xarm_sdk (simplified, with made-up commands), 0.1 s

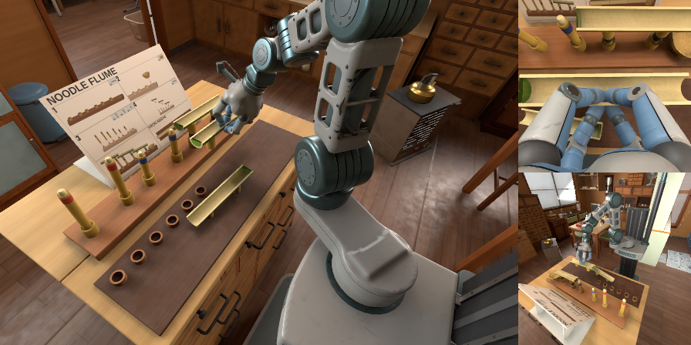R 542 -193 189, 45 7 -89, -62 -70 -37, 6, tips 0 -12 156, 12 0 156, 0 13 157, -13 0 157. Base. Camera 153 318 694, 31 -59 -74, -85 -53 6
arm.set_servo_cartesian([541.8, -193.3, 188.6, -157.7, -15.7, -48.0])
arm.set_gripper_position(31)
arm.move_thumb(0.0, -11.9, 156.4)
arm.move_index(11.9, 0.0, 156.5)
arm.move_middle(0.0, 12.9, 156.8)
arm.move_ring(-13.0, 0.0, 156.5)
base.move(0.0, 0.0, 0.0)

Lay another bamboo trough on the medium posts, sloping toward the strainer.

arm.set_servo_cartesian([575.8, -155.5, 204.3, -157.6, -15.7, -47.9])
arm.set_gripper_position(0)
arm.move_thumb(0.0, 7.6, 143.7)
arm.move_index(-17.0, 0.0, 136.2)
arm.move_middle(0.0, -17.9, 135.1)
arm.move_ring(17.3, 0.0, 135.3)
